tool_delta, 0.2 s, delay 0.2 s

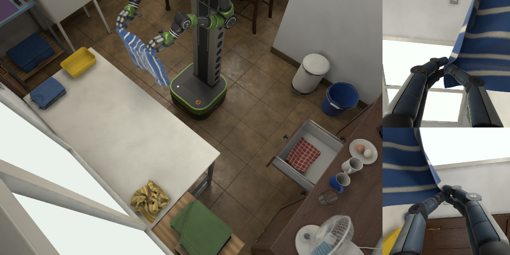R -451 1111 1175, -42 0 -91, -1 -100 0, 0, tips 0 -4 145, 12 2 147, -12 3 147. L -263 1110 997, -82 0 -57, 0 100 0, 0, tips 0 6 146, 12 -4 148, -12 -2 146. Base. Camera 1827, -3 91 42, 100 3 0

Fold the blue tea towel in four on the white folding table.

R502503492500500500501t500526483i500479488m500477487 L502497492500500500500t500473483i500524486m500520489 B501500500
